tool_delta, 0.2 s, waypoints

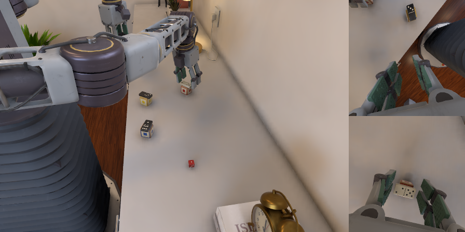R 55 454 755, 13 98 16, 77 0 -64, 60. L -204 332 791, 1 100 0, -48 0 -88, 36. Camera 510, 0 65 76, 100 0 0

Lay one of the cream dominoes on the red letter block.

R500500499500500500500 L500500499499500500499
